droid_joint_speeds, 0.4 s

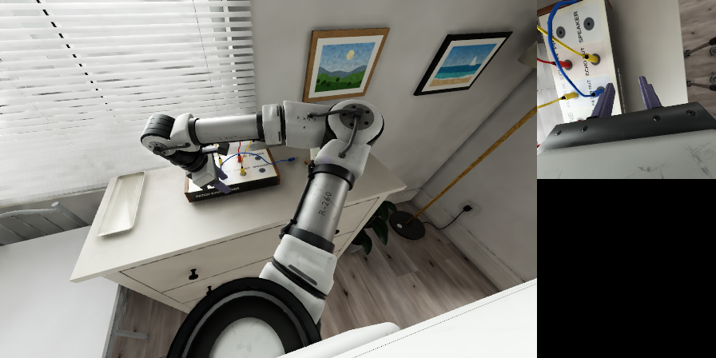R joints 49 111 -83 124 -83 105 -19, 637 16 98, 13 -41 -90, -99 -7 -11, 43. Torso joints 674. Base. Head -15 47. Camera 248 -20 505, 66 -17 -73, -25 -97 0

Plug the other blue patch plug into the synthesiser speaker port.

[0.55, -0.24, 0.31, 0.18, 0.05, -0.33, 0.46, 0.61, 0.000, 0.000, 0.000, 0.000, 0.00, 0.00]
